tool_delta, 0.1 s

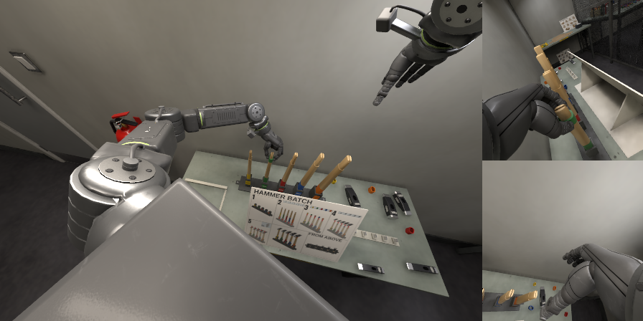R 318 207 333, 0 100 0, 63 0 78, 81, tips 13 -10 103, 18 89 104, 3 90 105, -11 90 102, -24 88 86. L 127 543 391, -4 95 -29, -98 1 19, 14, tips 13 -25 105, 20 -51 105, 5 -52 105, -9 -36 47, -18 -35 43. Base. Head 39 55. Camera 834, 0 82 57, 100 0 0

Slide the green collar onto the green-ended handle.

R500500500 L500500499500500500486t500498499i500501499m500500500r500500500l500500500 B500500500
